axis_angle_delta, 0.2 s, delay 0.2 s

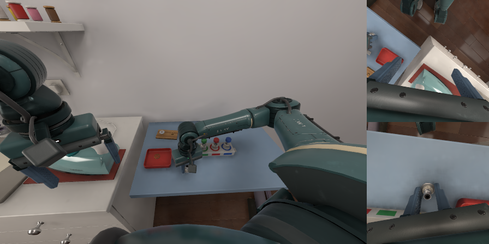R 362 -197 12, 0 0 -100, 11 99 0, 28. L 343 75 247, 0 0 -100, 0 100 0, 110. Base. Camera 105 -41 494, 70 -38 -61, -48 -88 0

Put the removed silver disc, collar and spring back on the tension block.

right position: 0.1 -0.2 3.4; rotation: -0.28 0.79 -0.55 0.1; gripper: 2.0
left position: 0.0 0.0 0.0
base: 0.0 0.0 0.0
